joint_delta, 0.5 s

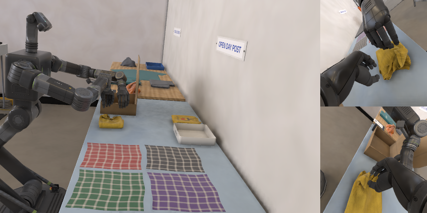R joints 74 11 -75 92 75 -65 -6, 420 127 118, 0 0 -100, 13 99 0, 22, tips 15 29 124, 21 66 125, 4 66 125, -13 66 122, -27 67 109. L joints 66 50 -64 81 115 -64 -62, 520 202 97, 3 -20 -98, -18 96 -21, 26, tips 15 -26 124, 21 -67 125, 4 -67 125, -13 -67 122, -27 -69 110. Torso joints 279. Base. Camera 564 -1727 674, 11 95 -28, 99 -9 10

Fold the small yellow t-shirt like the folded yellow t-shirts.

R495518507505513503478508t500494501i500505501m500505500r500505500l500506500 L497518502530493520525504t500502500i500498500m500498500r500497500l500497500 B500500500
